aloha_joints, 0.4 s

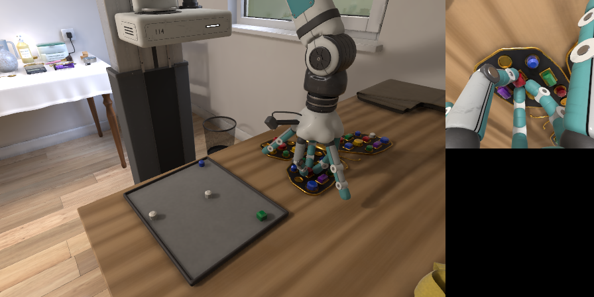R joints -7 58 87 0 35 -84, 640 69 26, 0 0 -100, -2 100 0, 16, tips 0 -16 147, 107 -35 135, 9 13 147, -10 13 147, -110 -36 132. Torso joints 744. Camera 931 -385 385, -70 50 -52, 59 81 -2
[-0.118, 1.005, 1.527, -0.003, 0.611, -1.466, 0.10, 0.000, -0.016, 0.147, 0.107, -0.035, 0.135, 0.009, 0.013, 0.147, -0.010, 0.013, 0.147, -0.110, -0.036, 0.132, 0.744]

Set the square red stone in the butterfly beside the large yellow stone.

[-0.117, 1.012, 1.522, -0.003, 0.606, -1.466, 0.08, 0.000, -0.014, 0.147, 0.110, -0.036, 0.132, 0.009, 0.012, 0.146, -0.009, 0.011, 0.147, -0.110, -0.036, 0.132, 0.744]
